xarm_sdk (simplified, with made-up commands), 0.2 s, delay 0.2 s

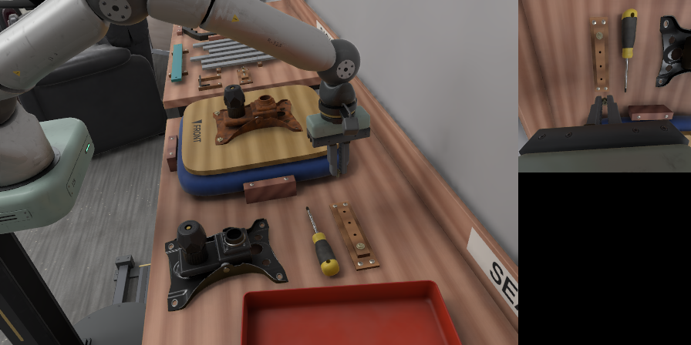R 686 -95 122, 0 0 -100, -100 -5 0, 9. Base. Camera 492 -770 624, 4 81 -58, 99 -13 -11
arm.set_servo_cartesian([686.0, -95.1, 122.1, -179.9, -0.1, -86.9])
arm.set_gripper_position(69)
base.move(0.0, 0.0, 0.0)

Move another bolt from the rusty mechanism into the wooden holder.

arm.set_servo_cartesian([693.4, -178.0, 95.1, -179.6, -0.1, -95.4])
arm.set_gripper_position(0)
base.move(0.0, -0.2, 0.0)
